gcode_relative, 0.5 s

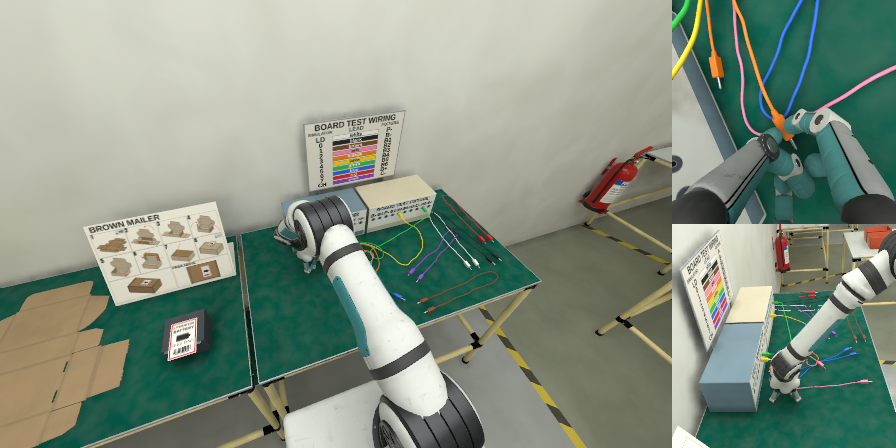R 712 -12 879, 13 -49 -86, -5 86 -50, 39, tips 0 28 100, 11 -1 143, 16 22 109, -16 22 108, -10 -2 142. Base. Camera 22 161 1731, 69 -24 -68, -32 -95 0

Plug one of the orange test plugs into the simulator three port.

G91 G1 X-26.1 Y30.4 Z-10.3 A-0.1 B-0.2 C-3.3 S39.4
